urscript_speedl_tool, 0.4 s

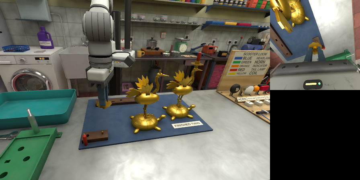R -95 233 370, -1 100 0, -8 0 -100, 17. Camera 408, 2 45 89, 100 -5 0

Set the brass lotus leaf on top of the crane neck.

speedl(in_tool([0.133, -0.070, -0.153, 0.01, 0.00, 0.04]), a=5)
rq_move(255)
